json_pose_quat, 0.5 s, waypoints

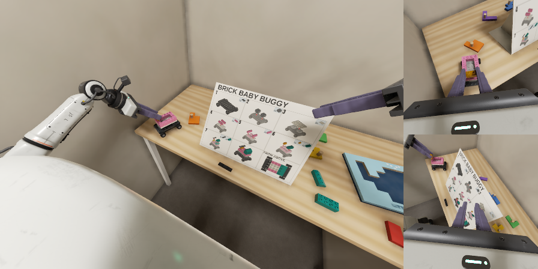R 527 -119 323, 37 52 -77, 82 -58 0, 23. L 494 461 116, 61 -28 -74, -42 -91 0, 30. Base. Head 27 48. Camera 140 36 540, 60 30 -74, 45 -89 0
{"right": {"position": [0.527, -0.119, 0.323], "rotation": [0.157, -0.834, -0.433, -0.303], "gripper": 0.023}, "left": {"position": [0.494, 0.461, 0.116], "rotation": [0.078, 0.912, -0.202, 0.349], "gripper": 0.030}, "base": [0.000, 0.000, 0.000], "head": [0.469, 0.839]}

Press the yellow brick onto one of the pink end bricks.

{"left": {"position": [0.493, 0.461, 0.108], "gripper": 0.000}}
